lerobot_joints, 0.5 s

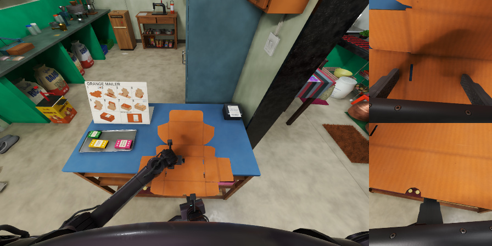R joints -30 10 -44 90 31 -17 3, 286 -21 766, 65 16 -74, 24 -97 0, 0. L joints 8 16 -42 86 -9 -66 52, 468 69 817, 35 -1 -94, -2 -100 0, 109. Torso joints 872. Base. Head 0 50. Camera 126 1 1579, 64 0 -77, 0 -100 0
{"right_j1.pos": -29.7, "right_j2.pos": 9.6, "right_j3.pos": -43.6, "right_j4.pos": 90.2, "right_j5.pos": 31.1, "right_j6.pos": -17.1, "right_j7.pos": 2.6, "right_grip.pos": 0, "left_j1.pos": 8.2, "left_j2.pos": 16.3, "left_j3.pos": -42.2, "left_j4.pos": 86.5, "left_j5.pos": -9.4, "left_j6.pos": -66.1, "left_j7.pos": 52.1, "left_grip.pos": 99, "t1.pos": 871.9, "forward.pos": 0.0, "left.pos": 0.0, "turn_left.pos": 0.0, "pan.pos": -0.1, "tilt.pos": 50.0}

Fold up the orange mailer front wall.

{"right_j1.pos": -33.3, "right_j2.pos": 13.2, "right_j3.pos": -45.5, "right_j4.pos": 104.0, "right_j5.pos": 35.4, "right_j6.pos": -23.0, "right_j7.pos": -2.6, "right_grip.pos": 0, "left_j1.pos": 8.8, "left_j2.pos": 16.4, "left_j3.pos": -43.3, "left_j4.pos": 85.6, "left_j5.pos": -9.0, "left_j6.pos": -66.2, "left_j7.pos": 51.9, "left_grip.pos": 100, "t1.pos": 869.7, "forward.pos": 0.0, "left.pos": -0.3, "turn_left.pos": 0.0, "pan.pos": -0.1, "tilt.pos": 50.0}
